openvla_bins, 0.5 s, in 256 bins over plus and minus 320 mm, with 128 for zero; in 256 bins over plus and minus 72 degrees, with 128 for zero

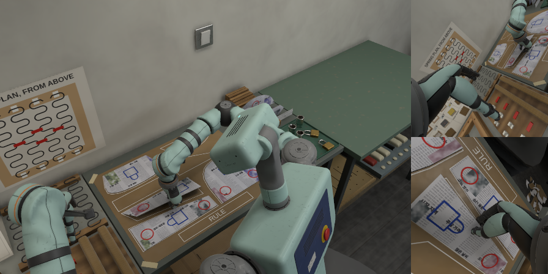R -125 223 1243, -33 32 89, 48 87 -14, 3, tips 11 32 105, 17 48 107, 3 47 106. L -308 194 799, 3 76 65, 30 62 -73, 81, tips 13 10 103, 18 -89 104, 3 -90 105. Base. Camera 1800, -3 -76 -65

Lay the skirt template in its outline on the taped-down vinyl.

128 128 128 128 128 128 55 128 125 128 128 131 127 128 131 128 128 128 128 128 128 128 255 128 128 128 128 128 128 128 128 128 128 128 128
